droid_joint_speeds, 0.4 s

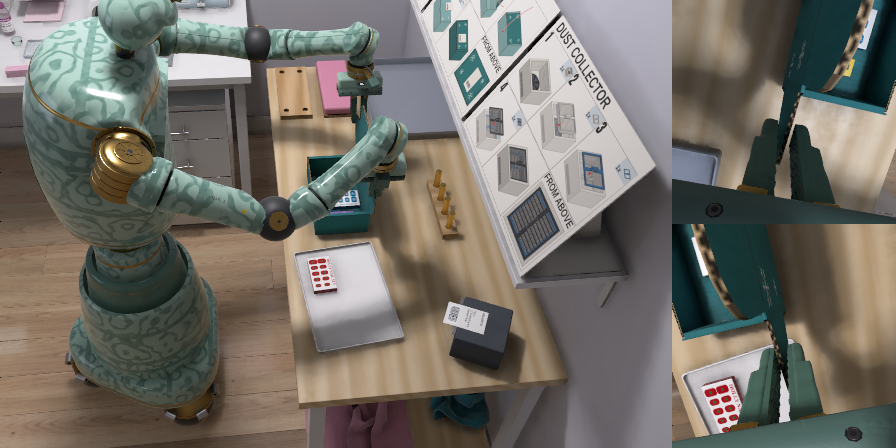R joints 75 13 -39 65 107 -136 -3, 620 -128 176, 0 21 -98, 100 -2 0, 8. L joints 78 17 -46 64 110 -131 -8, 623 141 175, 0 -21 -98, -100 1 0, 12. Torso joints 267. Base. Camera 323 -1259 1348, 12 66 -74, 99 -13 4

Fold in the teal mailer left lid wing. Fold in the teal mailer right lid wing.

[0.01, -0.01, 0.00, -0.02, -0.01, 0.00, 0.00, 1.00, 0.00, 0.00, 0.00, 0.01, 0.00, 0.00, 0.00, 1.00, 0.000, 0.000, 0.000, 0.000]
